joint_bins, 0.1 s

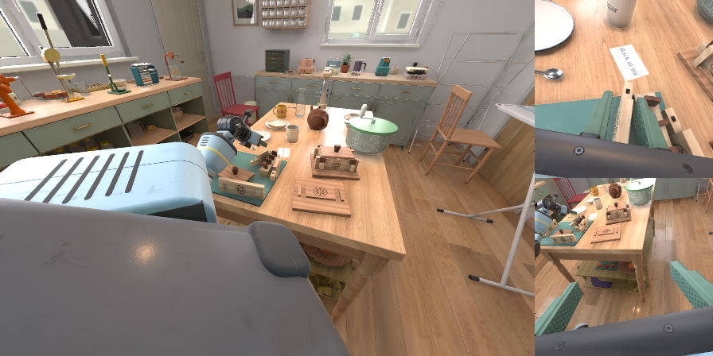R joints 75 65 -1 139 -69 66 0, 378 -185 355, 38 84 -40, 92 -40 3, 110. L joints 30 51 52 80 -130 68 -16, 420 813 108, 70 36 -62, 46 -89 0, 28. Torso joints 325. Base. Head 69 37. Camera 171 81 490, 28 75 -60, 94 -35 0

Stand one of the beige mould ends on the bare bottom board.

128 128 128 128 128 128 128 255 127 125 127 128 129 125 126 65 128 128 128 128 128 128
